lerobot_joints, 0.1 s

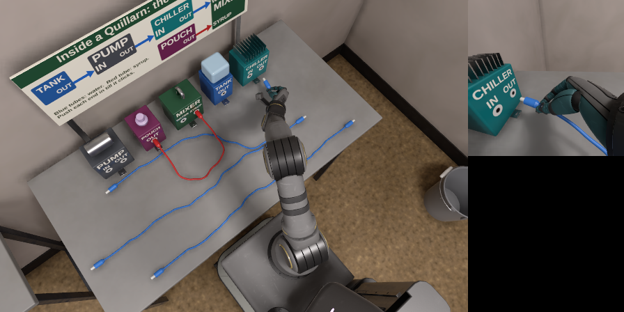R joints 14 39 -18 110 31 -26 57, 531 -314 68, 77 -9 -63, -11 -99 0, 0, tips 14 35 106, 13 51 106, 5 37 58. Torso joints 513. Base. Camera 110 210 1139, 27 -23 -94, -62 -79 2
{"j1.pos": 14.2, "j2.pos": 39.3, "j3.pos": -18.0, "j4.pos": 109.7, "j5.pos": 31.3, "j6.pos": -25.8, "j7.pos": 56.6, "grip.pos": 0, "thumb_x.pos": 14.0, "thumb_y.pos": 35.0, "thumb_z.pos": 105.7, "index_x.pos": 13.0, "index_y.pos": 50.7, "index_z.pos": 105.7, "middle_x.pos": 5.0, "middle_y.pos": 36.9, "middle_z.pos": 58.2, "t1.pos": 513.2, "forward.pos": 0.0, "left.pos": 0.0, "turn_left.pos": 0.0}

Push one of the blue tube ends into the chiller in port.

{"j1.pos": 19.0, "j2.pos": 41.7, "j3.pos": -12.9, "j4.pos": 106.5, "j5.pos": 20.5, "j6.pos": -25.8, "j7.pos": 59.8, "grip.pos": 0, "thumb_x.pos": 13.3, "thumb_y.pos": 47.0, "thumb_z.pos": 101.8, "index_x.pos": 14.6, "index_y.pos": 41.2, "index_z.pos": 102.8, "middle_x.pos": 4.9, "middle_y.pos": 36.7, "middle_z.pos": 57.8, "t1.pos": 513.2, "forward.pos": 0.1, "left.pos": 0.1, "turn_left.pos": 0.0}
